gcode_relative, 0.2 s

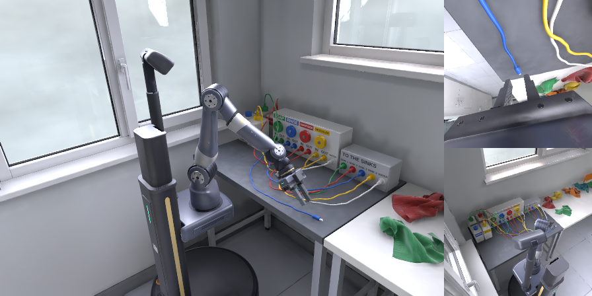R 273 -426 66, 9 -66 -74, 99 13 1, 28. Base. Camera -585 -1111 812, 51 75 -42, 81 -59 -6

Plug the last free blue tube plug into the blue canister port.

G91 G1 X2.1 Y-10.6 Z-7.2
